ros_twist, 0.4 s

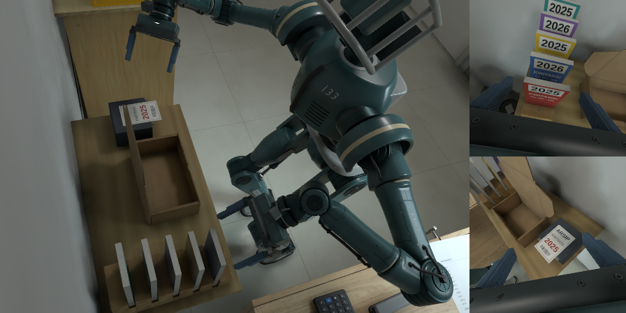R 510 -238 223, 40 65 -65, 85 -53 0, 110. L 447 314 213, 79 0 -61, 0 -100 0, 110. Base. Camera 667 561 1036, -30 -46 -84, -93 32 16

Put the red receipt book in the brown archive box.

right_twist: {linear: {x: 0.000, y: 0.000, z: 0.000}, angular: {x: 0.00, y: 0.00, z: 0.00}}
right_gripper: {position: 0.110}
left_twist: {linear: {x: 0.038, y: -0.002, z: -0.062}, angular: {x: 0.01, y: -0.07, z: 0.00}}
left_gripper: {position: 0.110}
cmd_vel: {linear: {x: 0.000, y: 0.000}, angular: {z: 0.000}}
